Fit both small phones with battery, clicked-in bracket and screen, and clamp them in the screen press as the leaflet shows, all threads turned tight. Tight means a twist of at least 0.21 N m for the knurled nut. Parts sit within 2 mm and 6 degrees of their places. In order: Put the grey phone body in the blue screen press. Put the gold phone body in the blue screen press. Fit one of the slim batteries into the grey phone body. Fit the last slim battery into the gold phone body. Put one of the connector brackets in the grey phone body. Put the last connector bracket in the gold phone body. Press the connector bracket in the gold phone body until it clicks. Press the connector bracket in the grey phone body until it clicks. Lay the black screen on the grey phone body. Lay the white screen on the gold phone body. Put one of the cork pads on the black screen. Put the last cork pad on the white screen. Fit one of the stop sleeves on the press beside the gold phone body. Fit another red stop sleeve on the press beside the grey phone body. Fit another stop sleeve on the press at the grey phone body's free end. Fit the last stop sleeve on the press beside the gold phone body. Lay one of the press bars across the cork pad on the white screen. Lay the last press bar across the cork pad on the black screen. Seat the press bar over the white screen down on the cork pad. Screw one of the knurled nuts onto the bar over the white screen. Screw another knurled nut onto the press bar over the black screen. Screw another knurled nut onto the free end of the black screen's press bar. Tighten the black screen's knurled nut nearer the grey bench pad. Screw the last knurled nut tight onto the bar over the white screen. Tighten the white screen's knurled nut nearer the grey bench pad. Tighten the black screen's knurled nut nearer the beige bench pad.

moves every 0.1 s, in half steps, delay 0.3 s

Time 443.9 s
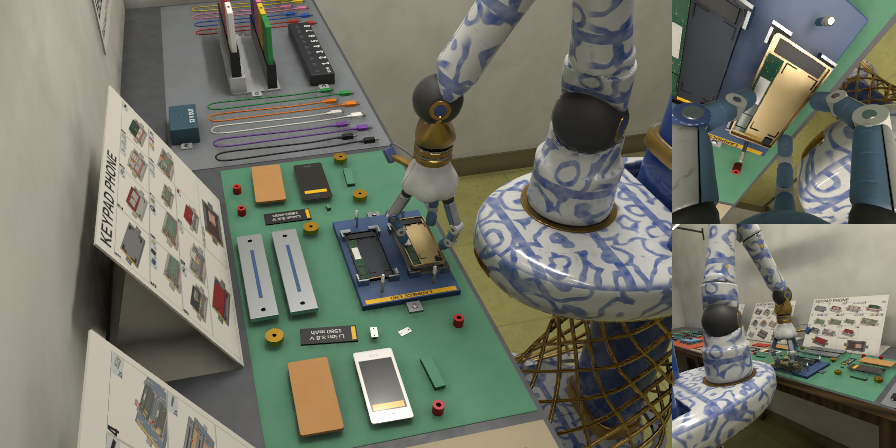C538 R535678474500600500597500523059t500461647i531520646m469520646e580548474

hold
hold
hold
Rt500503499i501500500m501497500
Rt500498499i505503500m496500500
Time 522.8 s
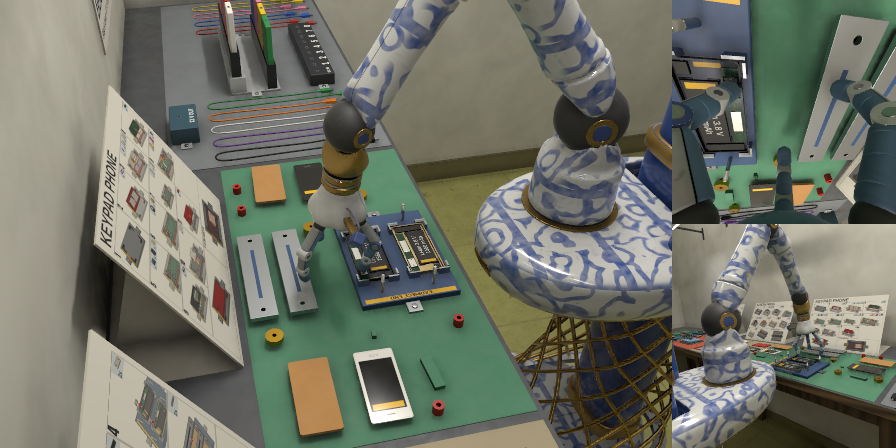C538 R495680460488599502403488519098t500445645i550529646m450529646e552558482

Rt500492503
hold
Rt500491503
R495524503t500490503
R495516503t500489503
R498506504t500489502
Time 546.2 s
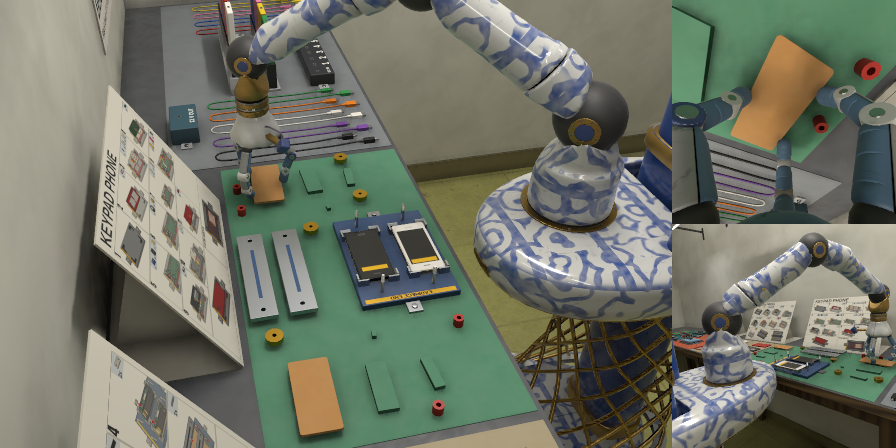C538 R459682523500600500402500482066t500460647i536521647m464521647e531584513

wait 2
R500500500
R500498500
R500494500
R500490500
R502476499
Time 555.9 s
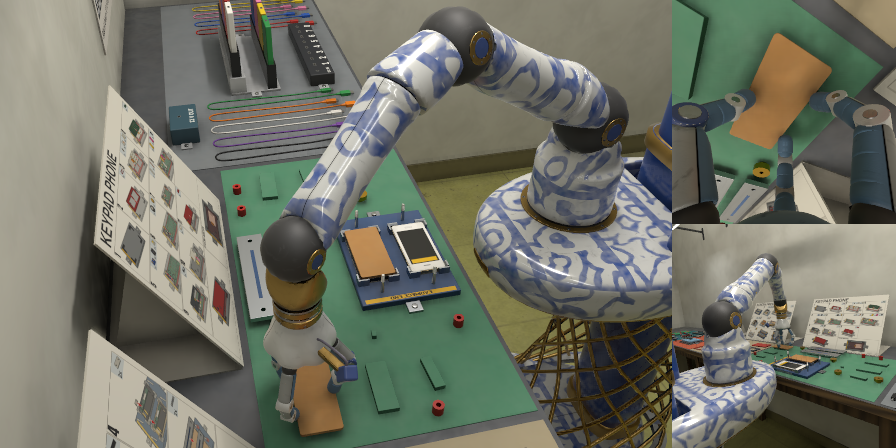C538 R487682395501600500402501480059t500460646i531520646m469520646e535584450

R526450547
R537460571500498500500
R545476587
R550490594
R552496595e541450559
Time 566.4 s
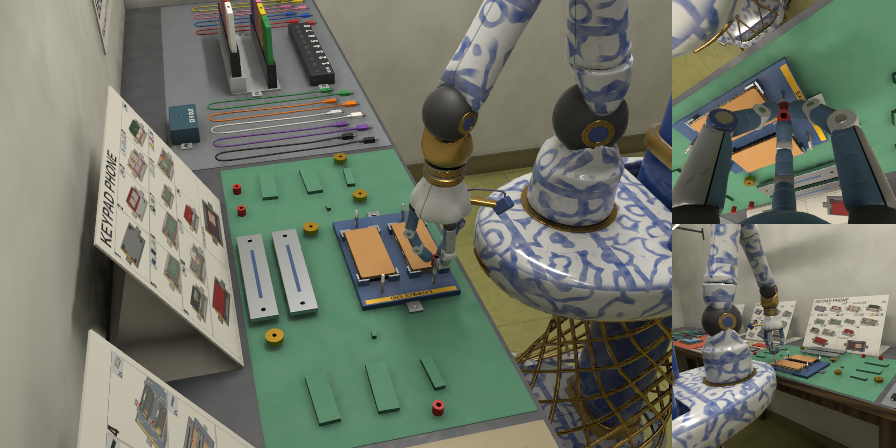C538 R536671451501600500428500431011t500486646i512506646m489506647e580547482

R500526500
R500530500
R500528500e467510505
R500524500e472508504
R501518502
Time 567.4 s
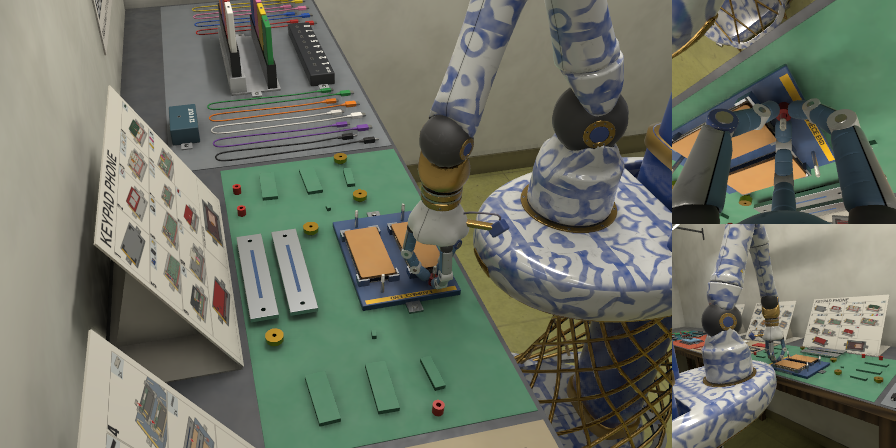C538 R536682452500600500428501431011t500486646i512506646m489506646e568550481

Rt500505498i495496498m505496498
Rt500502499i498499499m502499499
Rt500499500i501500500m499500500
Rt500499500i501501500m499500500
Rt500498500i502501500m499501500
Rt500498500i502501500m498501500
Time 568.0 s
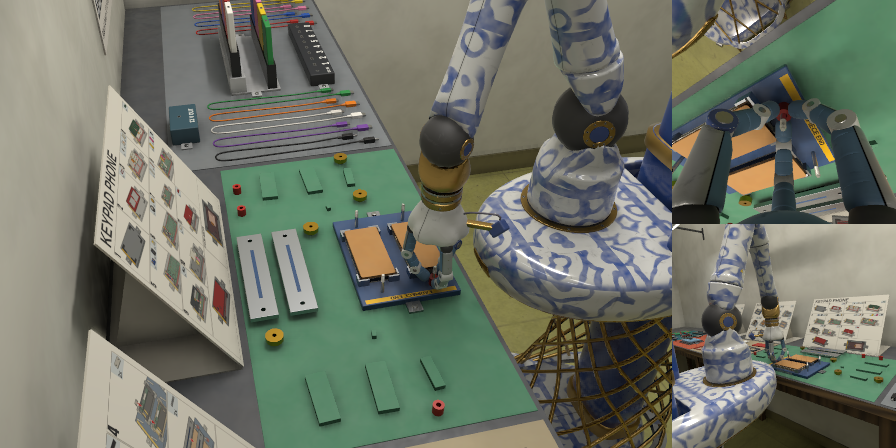C538 R536682452500600500428500431014t500485646i513507646m488507647e568550481

Rt500495500i504502500m495503500
hold
Ri503502500
hold
Rm499501500
R500498500
R500492500
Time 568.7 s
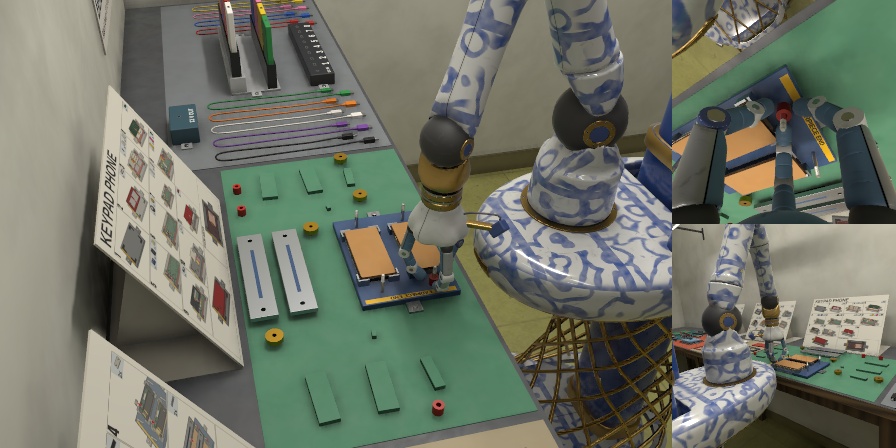C538 R536682452500600500428500431025t500479646i518510646m483510647e568550481

R500476500
R499460496
R498452475
R496452450
R494470425500500500500
R492488405
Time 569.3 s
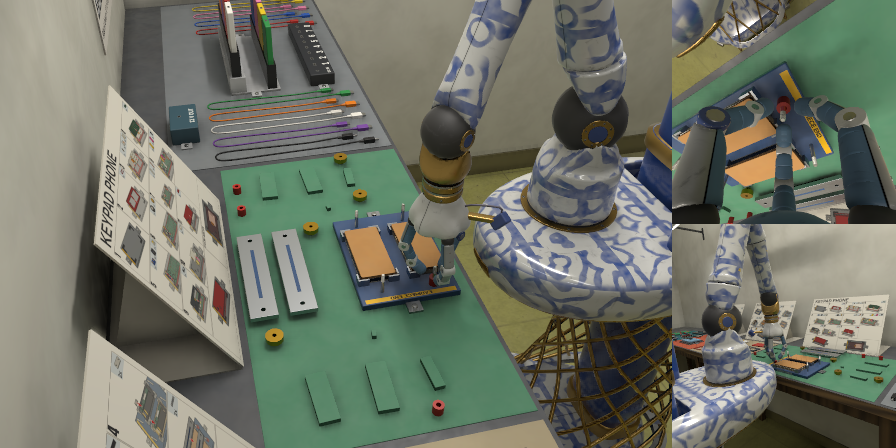C538 R536675451500600500428500431026t500479646i518510646m482510647e576548482

R492498393
R494502392
R495502393
R493502395
R493502395
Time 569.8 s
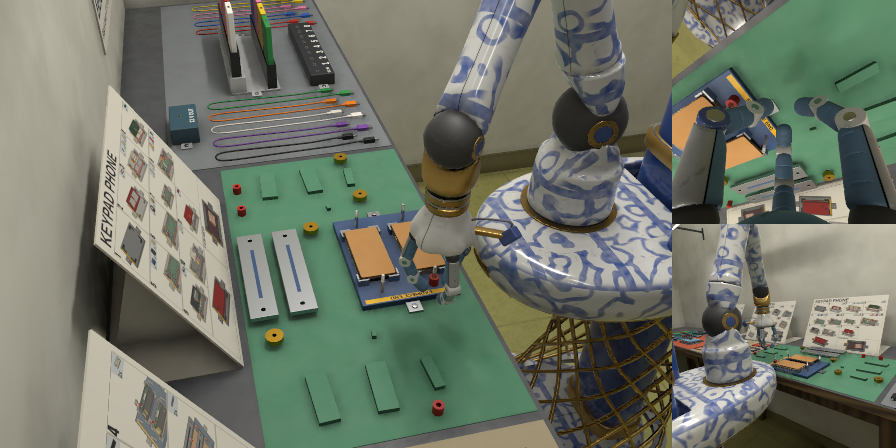C538 R535669426500600501428501431026t500479646i518510646m482510647e566552474

R494508399
R494522418
R497534440
R499536465
R500532486
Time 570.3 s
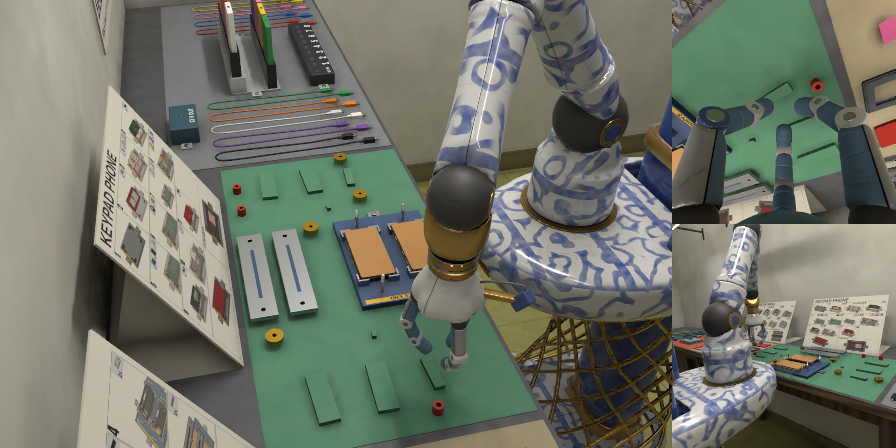C538 R533671398501600501428501431026t500479646i518510646m482510647e555562458

R499518498
R498506501498498501500
R500500500e495502503
Re495502503
hold
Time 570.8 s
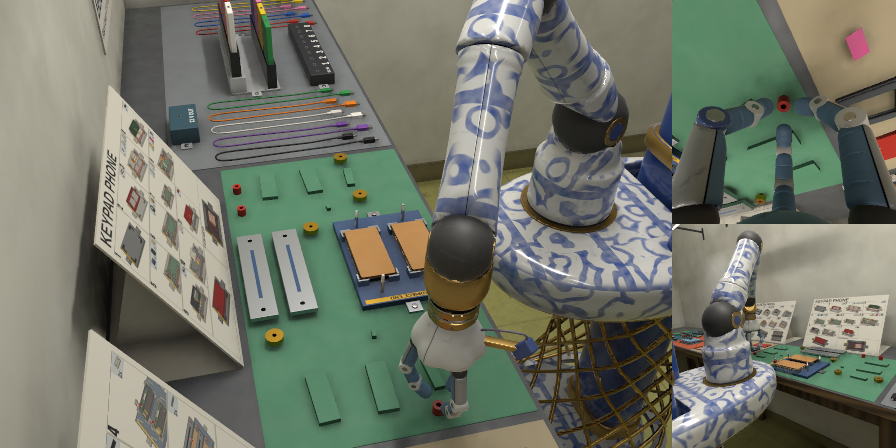C538 R533678391501600500428500431026t500479646i518510646m482510647e552566452

R499502503
R498508501
R497516499
R497520499
R500518500
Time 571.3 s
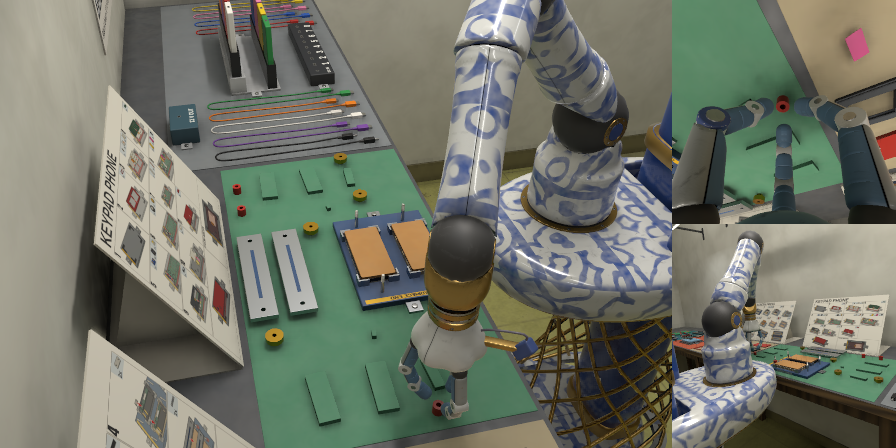C538 R533679391500600500428500431026t500479646i518510646m482510647e551567453

R501514502
R500510500
hold
hold
hold
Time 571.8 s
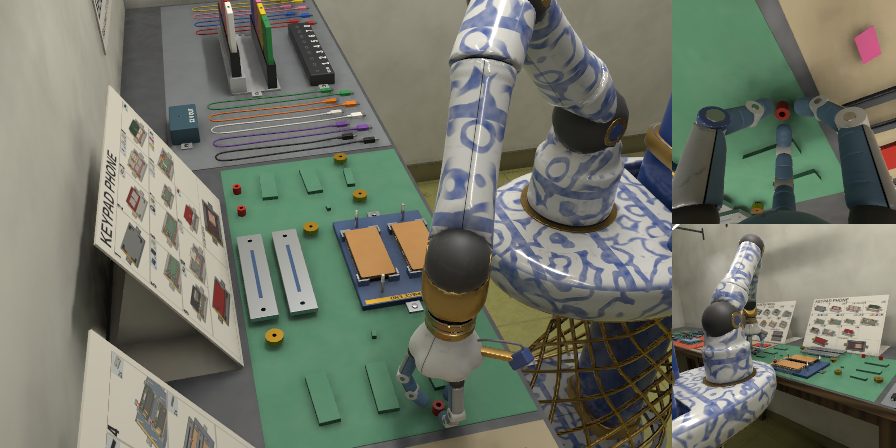C538 R532684391500600500428500431026t500479646i518510646m482510647e550569451

Rt500505500i496498500m504497500
hold
Rt500505500i496498500m505497500
Rt500505500i496498500m505497500
Rt500505500i496498500m505498500
Rt500501500i496498500m501500500
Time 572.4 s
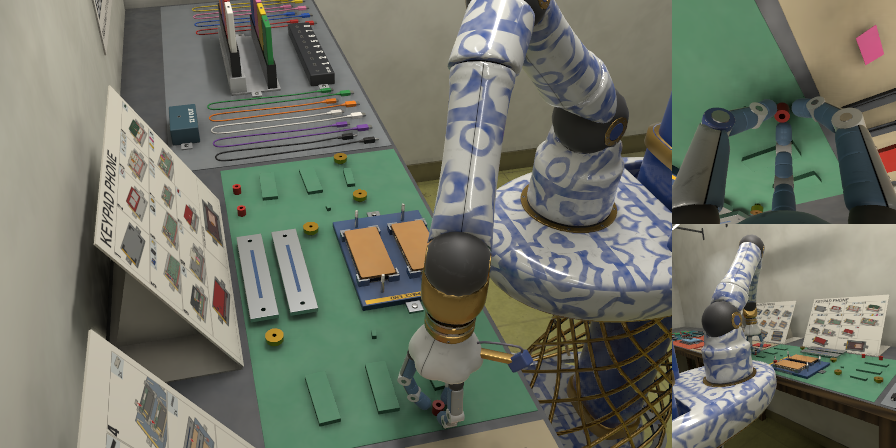C538 R532684391500600500428500431017t500484646i515508647m486508647e550569451

Rt500502499i498499499m503498498
Rt500505498i495497497m507495496
Rt500508496i492495495m510493494
Rm510494495
hold
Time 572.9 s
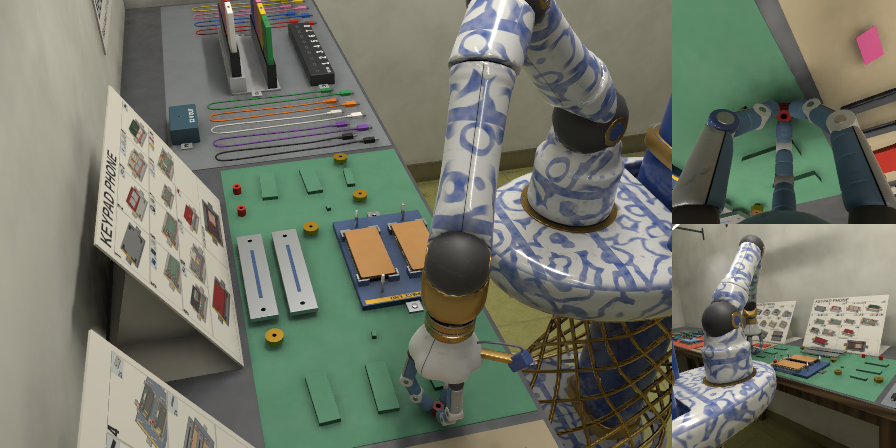C538 R532684391500600500428500431013t500486647i512507647m488507647e550569451

Rm509494495
Ri492496496
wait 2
R501498502
R501492502
R499478503
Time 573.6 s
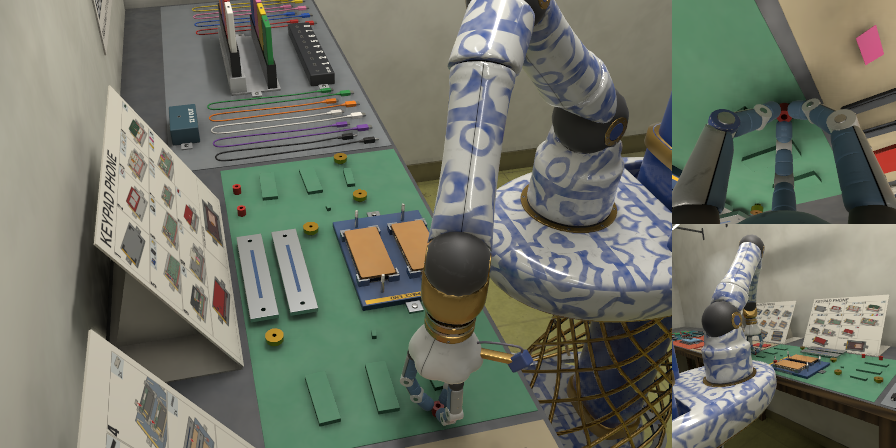C538 R532684391500600500428500431011t500487646i512507646m488507647e550569451

R497464507
R493452519
R488446537
R482450560
R478462579
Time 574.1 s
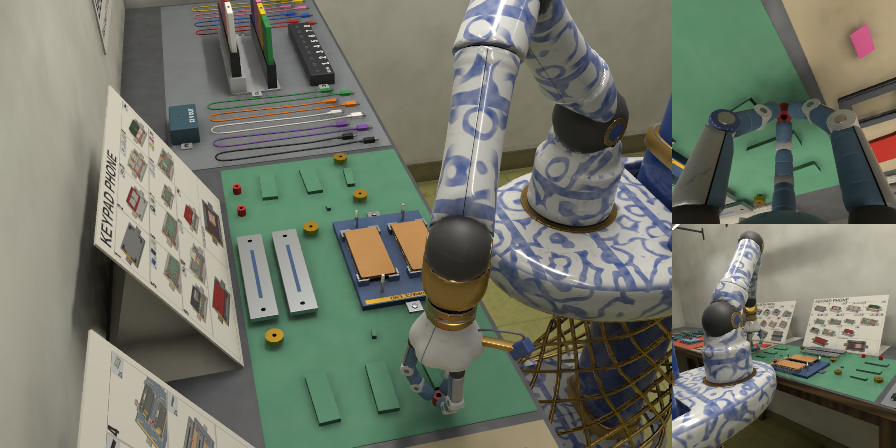C538 R532677393500600500428500431011t500487646i512507646m488507647e552565455

R474478591
R471490595
R470496596
R470498596
R472500592
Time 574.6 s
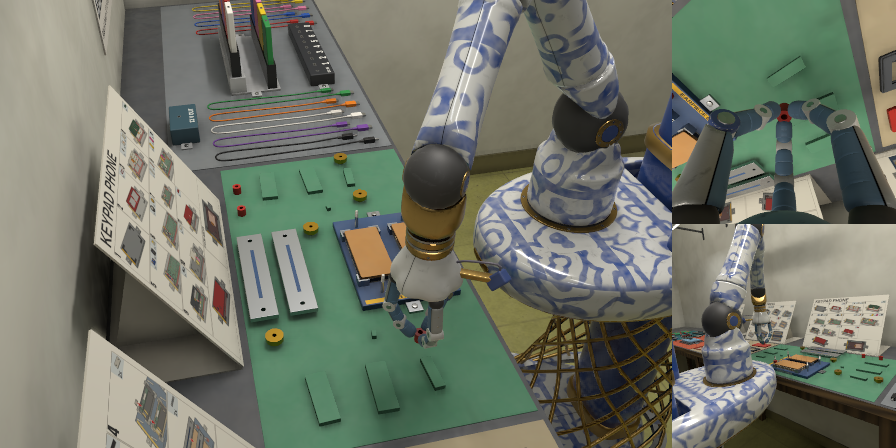C538 R525668415500600499428499430011t500487646i512507646m488507647e559556470

R474500591
R476500580
R481502565
R488512544
R492518524e486506512
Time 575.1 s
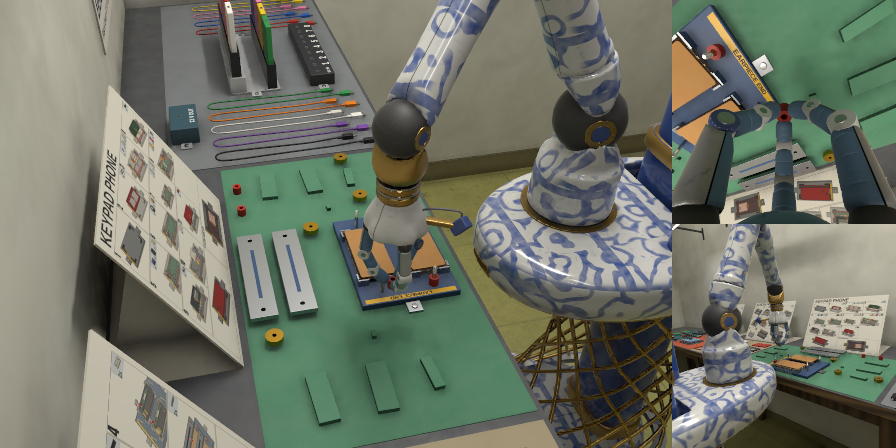C538 R517668440500600499428499430011t500487646i512507646m488507647e564552481

R497512509i492497496m509493495
R499504503
hold
R500500500500502500500
hold
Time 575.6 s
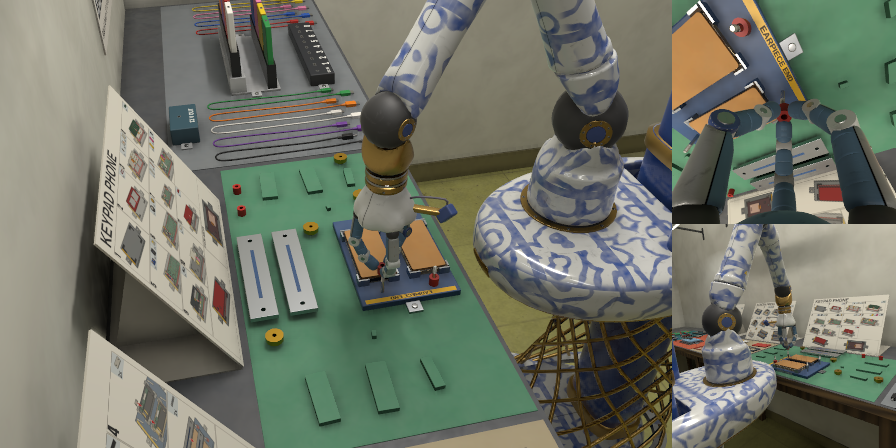C538 R515671447500600500428500430011t500487646i511507646m488507647e562553484

hold
R503500501
R504504502
R501512502
R500520500
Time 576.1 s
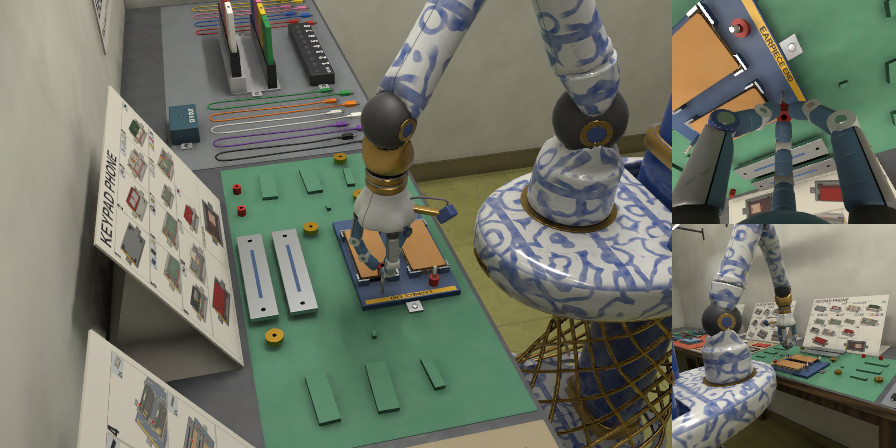C538 R516671447500600500428500431011t500487646i511507646m488507647e562553484

R500526500
R500530500
R500528500
R502524499
R502518499
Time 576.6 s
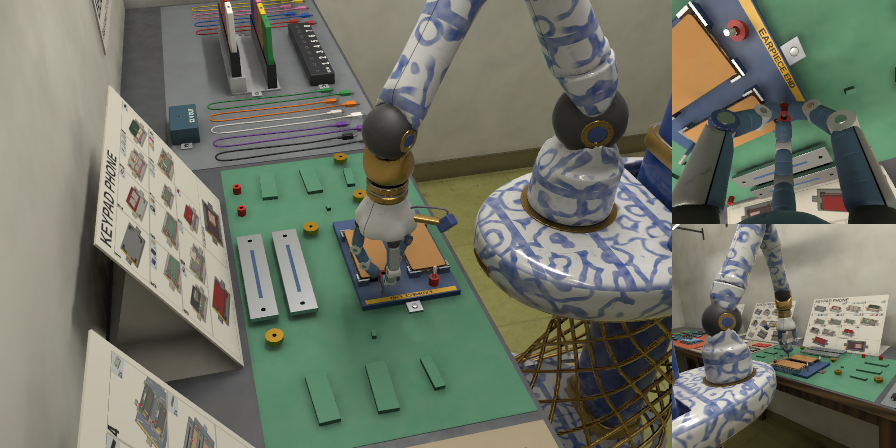C538 R516677447500600500428500431011t500487646i511507646m488507647e558555483

R500514500
hold
hold
hold
Rt500505498i495497498m507496497
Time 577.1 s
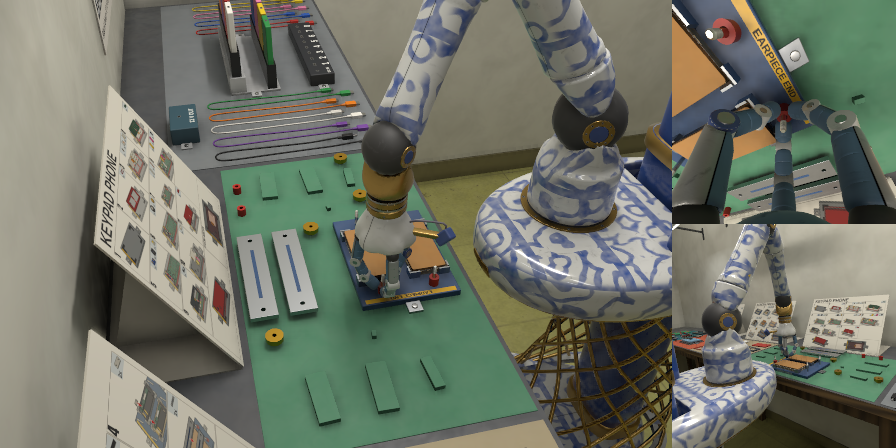C538 R516681447500600500427500431011t500487646i511507646m488506647e555557482

Rt500502499i498499499m503499499
Rt500499500i501500500m499500500
Rt500499500i501501500m499500500
Rt500498500i502501500m498501500
Rt500498500i502501500m498501500
Rt500494500i505503500m495503500
Ri504502500m496503499
hold
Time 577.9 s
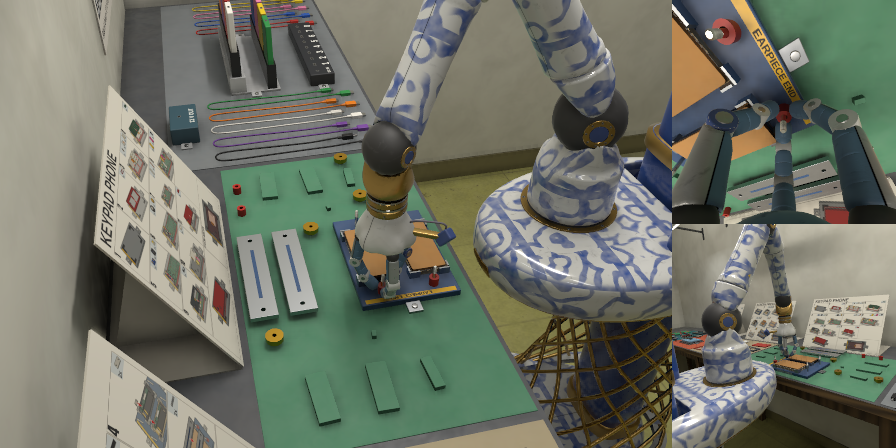C538 R516681447500600500427500431015t500485647i513508646m486508647e555557482

hold
hold
R500498500i501500500
R500492500
R500476500
R498462504
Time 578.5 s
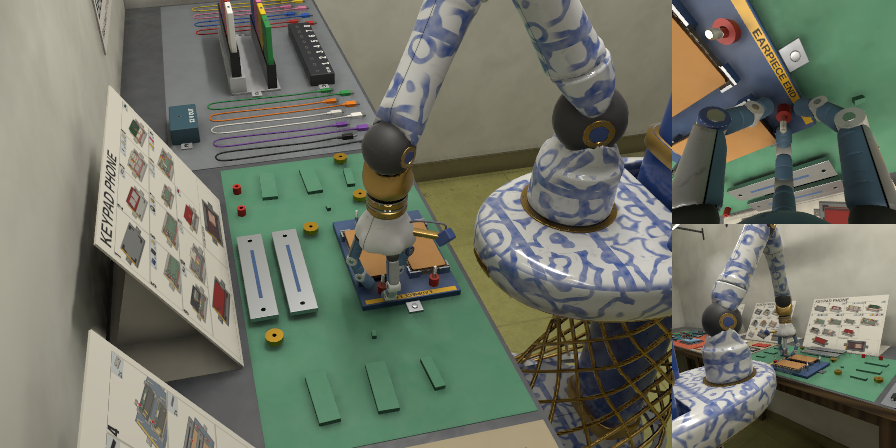C538 R516681447500600500427500431026t500479647i517510646m482511646e555557482

R482456516500506500500
R461458532500512500500
R439474549500518500500
R425492564500524500500
R421500569500526500500
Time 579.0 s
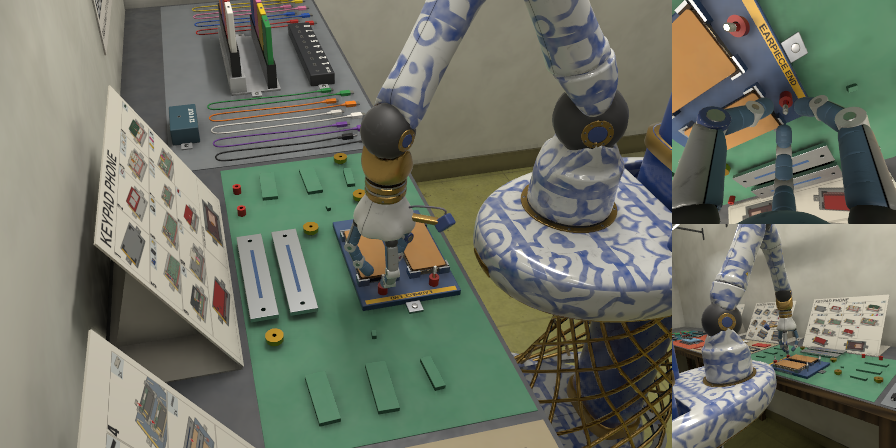C538 R514674448500600500426500432026t500479647i518510646m482511646e560554484

R422500570500524500500
R421500569501524502500
R420502567501526502500
R421500569501526502500e456534528
R419500570501524502500
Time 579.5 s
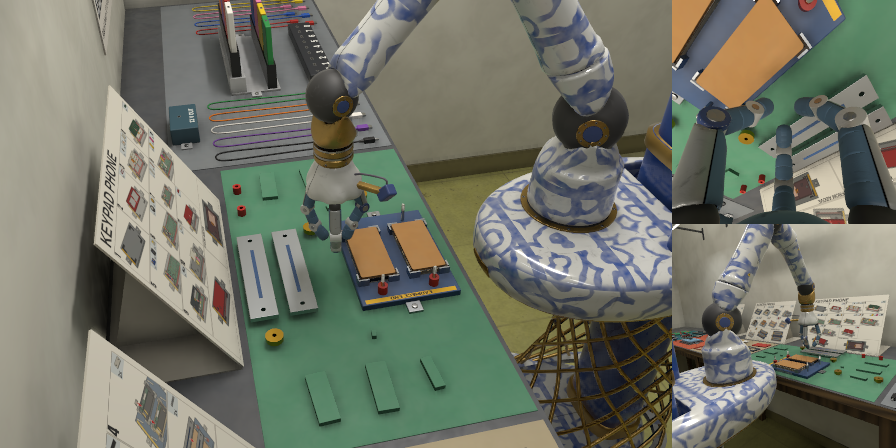C538 R492670467501600499413500451026t500479647i518510646m482511646e551559492

R421500569501524502500
R421502566501526502500
R422502568501526502500
R424504566501524502500
R435516554501520502500
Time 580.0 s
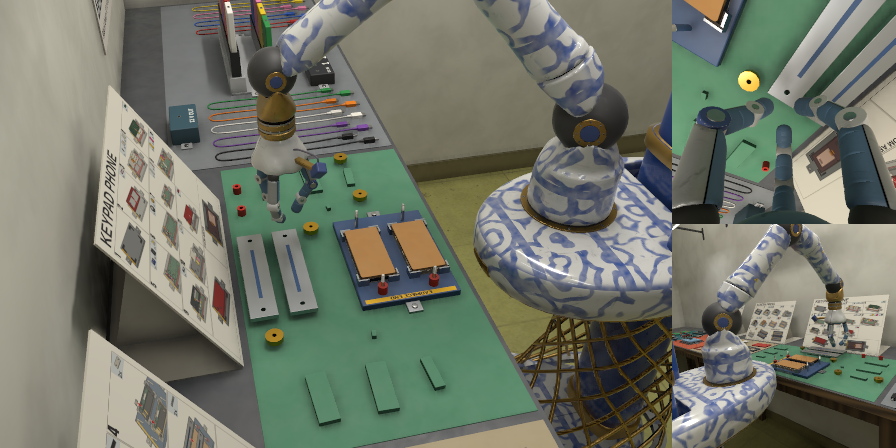C538 R470670487501600499403500474026t500479647i518510646m482511646e539570499

R451530542501514502500
R470534524501508502500
R488532510501504502500
R497518502
hold
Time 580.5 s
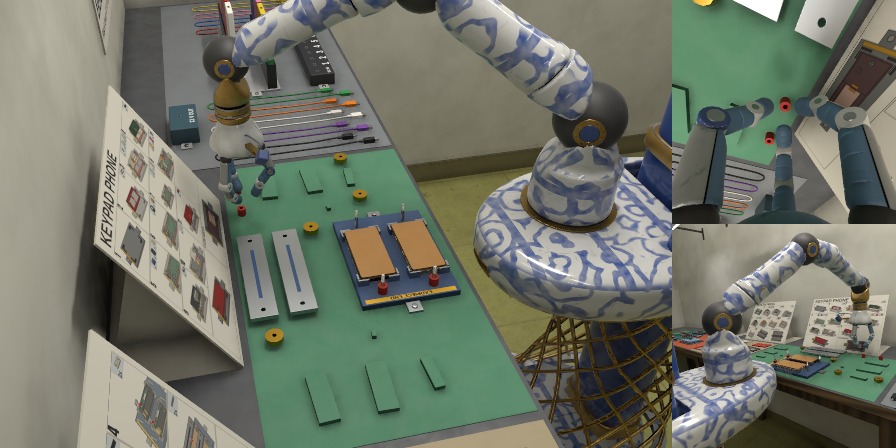C538 R453675502501600499400501492026t500479647i518510646m482511646e528584503

hold
R500508500
R500518500
R500520500
R502520499
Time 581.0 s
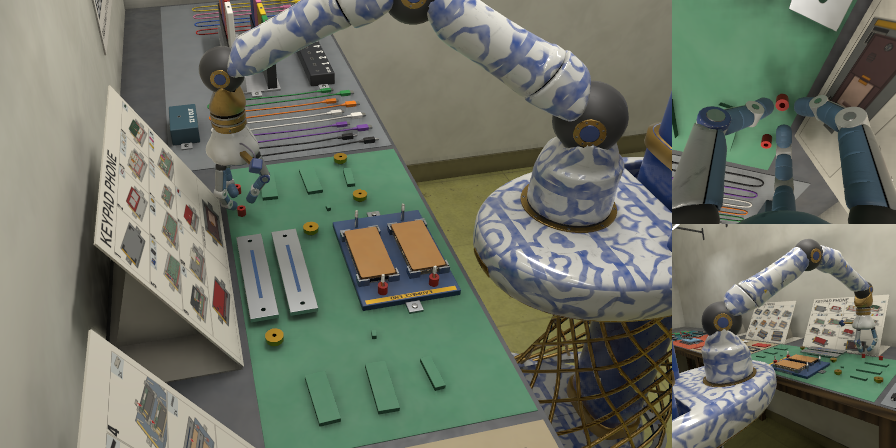C538 R452678502500600500400500494026t500479647i518510646m482511646e527586503

R500516500
R500510500
hold
hold
hold
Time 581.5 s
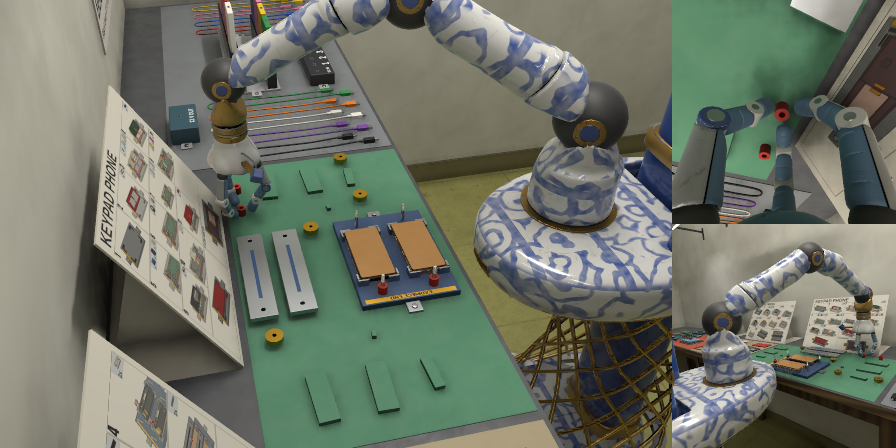C538 R452684502500600500400500493026t500479647i518510646m482511646e526588503

Rt500505500i496498500m504498500
hold
Rt500505500i496498500m504498500
Rt500505500i496498500m504498500
Rt500505500i496498500m504498500
Rt500505500i496498500m504498500
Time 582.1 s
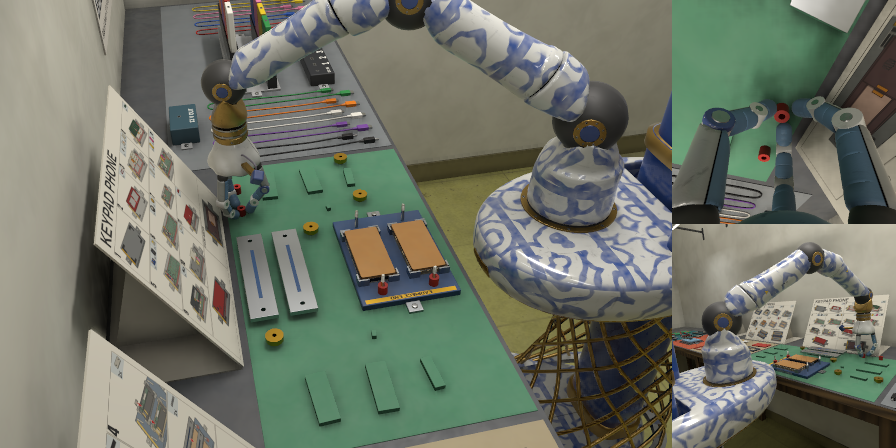C538 R452684502500600500400500493018t500484647i515508646m485509646e526588503

Rt500500499i498499500m499500500
Rt500504498i496498498m504497498
Rt500507496i492495495m509494495
hold
hold
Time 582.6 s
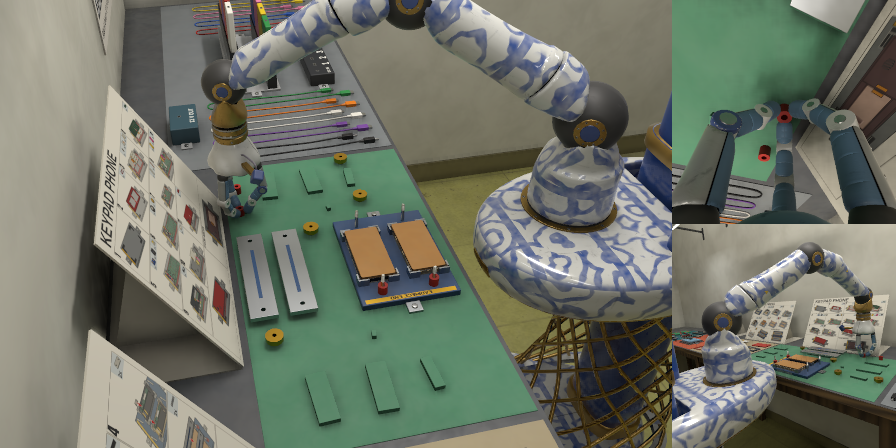C538 R452684502500600500400500493013t500487647i512507647m486508647e526588503

Rm509495495
hold
hold
R500496500
R500492500
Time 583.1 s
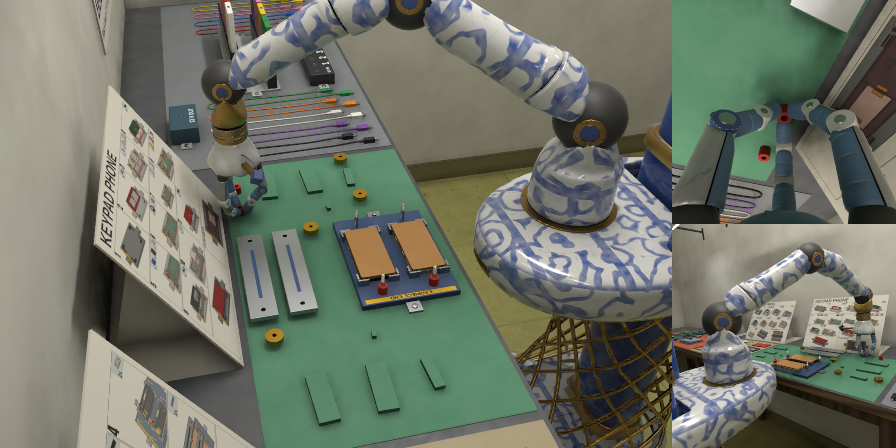C538 R452684502500600500400500493011t500488646i511506646m487508646e526588503

R503476501
R509460499500502500500
R526446492500506500500
R549442487502510499500
R576452481502514499500
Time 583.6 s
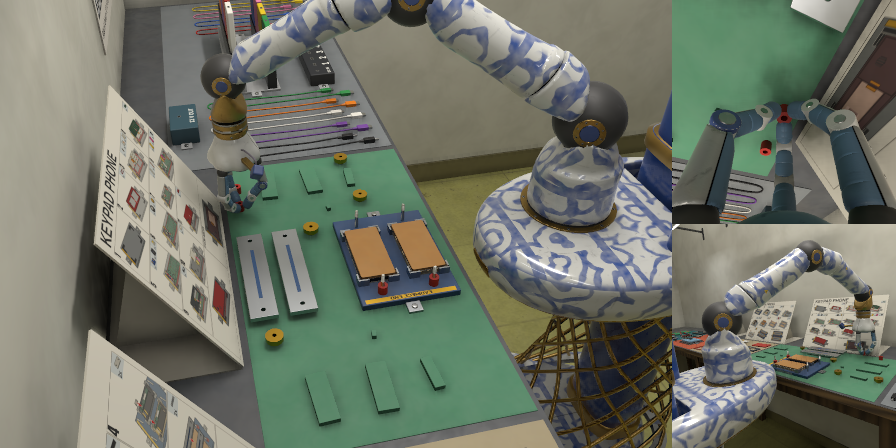C538 R453679502500600500400500494011t500488646i511506646m487508646e528585503

R594466476500518500500e572422493
R605482474499520498500
R611494473499520498500i493497496
R611498473499520498500
R607498473499520498500
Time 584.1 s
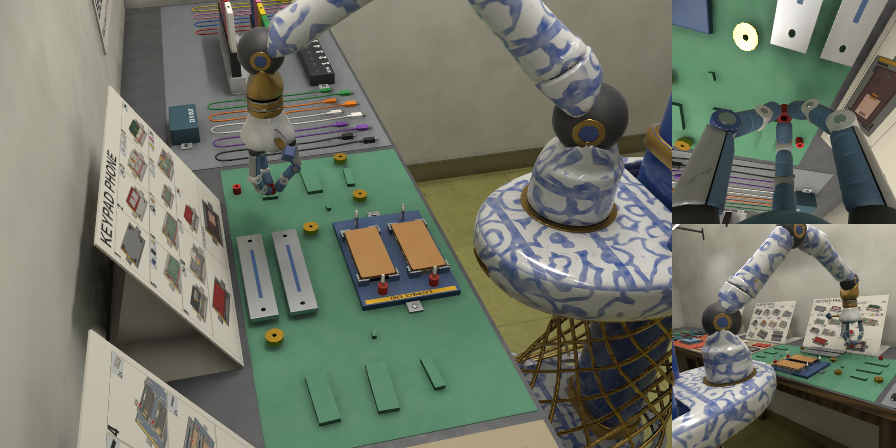C538 R474668497499600500400499508011t500488646i511506646m487508646e545565500

R594500476499518498500
R578502480499516498500
R555510485501512497500
R533518493501506497500
R514514496
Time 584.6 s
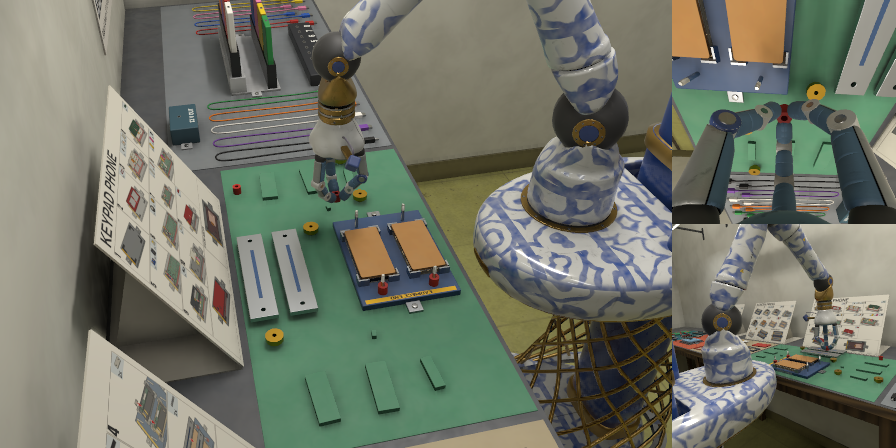C538 R501668490499600500403499525011t500488646i511506646m487508646e563553494

hold
hold
hold
R503502501
R504504499499500498500
R502510499
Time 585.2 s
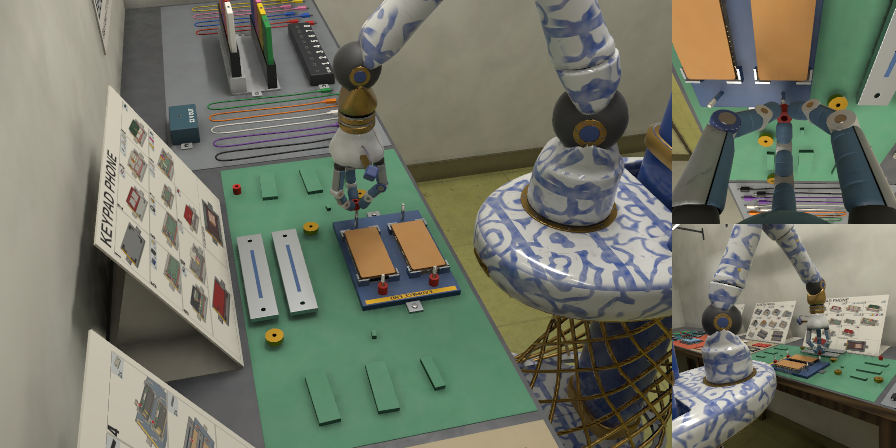C538 R505671489500600501404500528011t500488646i511506646m487508646e564552493

R502520499
R502528499i493498497m509494495
R500530500
R500528500
R500528500
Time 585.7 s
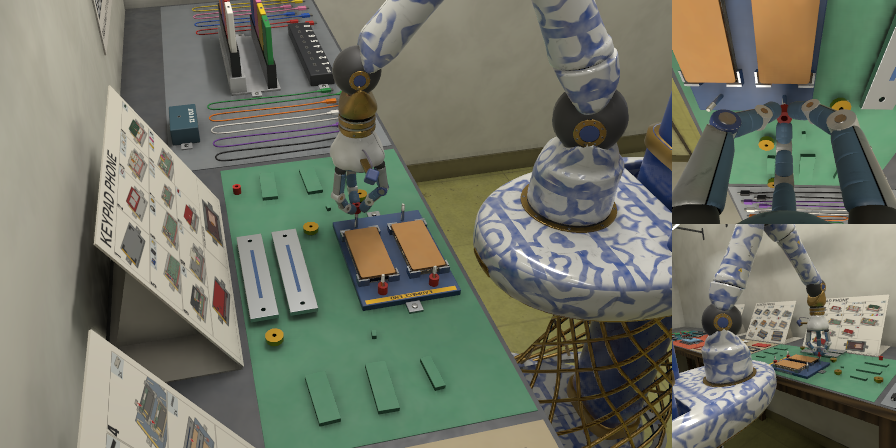C538 R506674488501600500404501528011t500488646i511507646m487508646e561553493

R500520500
R502512499
hold
R500502500
hold
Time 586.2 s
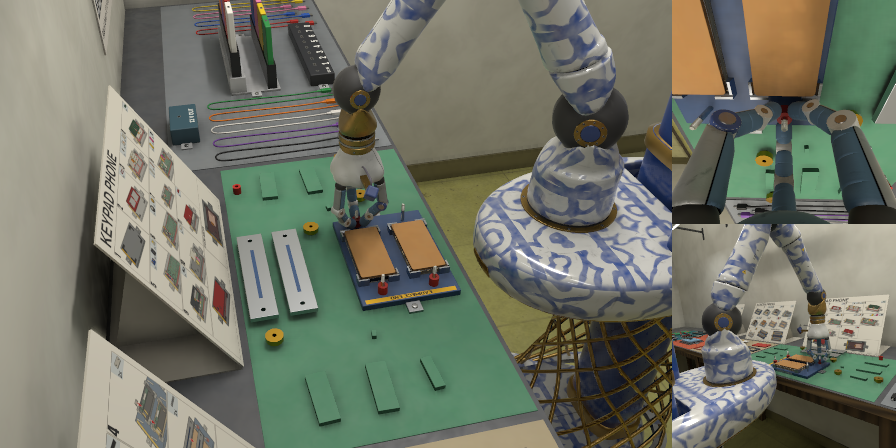C538 R506681488501600500404501528011t500488646i511507646m487507646e557556494

Ri494496497
Rt500504498i496497498m507496496
Rt500501499i498499499m502499499
Rt500499500i500501500m499500500
Rt500499500i501501500m499500500
